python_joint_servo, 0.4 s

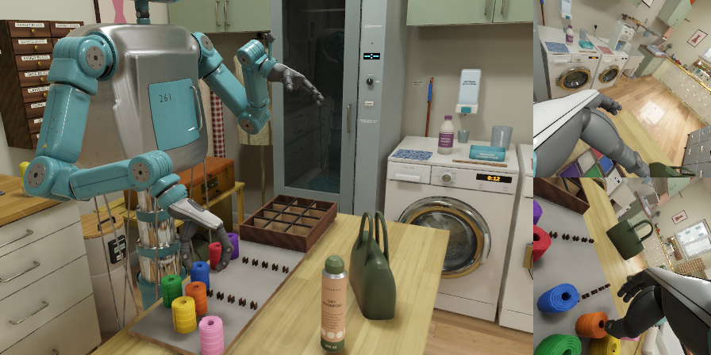R joints 3 30 2 108 -153 66 160, 454 -368 116, 11 -26 -96, 93 38 0, 47, tips 15 16 124, 21 78 126, 4 78 125. L joints 32 22 -23 143 7 -110 124, 464 165 394, 67 -59 -45, -48 -81 35, 96, tips 15 12 123, 21 -106 124, 4 -106 125. Torso joints 410. Base. Camera 922 -1004 551, -43 85 -31, 90 44 -2
right.servo_j([0.050, 0.524, 0.030, 1.878, -2.663, 1.144, 2.796])
right.gripper.move(0.047)
right.move_thumb(0.015, 0.016, 0.124)
right.move_index(0.021, 0.078, 0.126)
right.move_middle(0.004, 0.078, 0.125)
left.servo_j([0.553, 0.378, -0.408, 2.501, 0.119, -1.918, 2.170])
left.gripper.move(0.096)
left.move_thumb(0.015, 0.012, 0.123)
left.move_index(0.021, -0.106, 0.124)
left.move_middle(0.004, -0.106, 0.125)
torso.move(0.410)
base.move(0.000, 0.000, 0.000)

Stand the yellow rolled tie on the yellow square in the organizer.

right.servo_j([0.028, 0.414, 0.215, 1.793, -2.789, 1.081, 2.763])
right.gripper.move(0.048)
right.move_index(0.022, 0.078, 0.126)
left.servo_j([0.552, 0.378, -0.409, 2.500, 0.117, -1.917, 2.171])
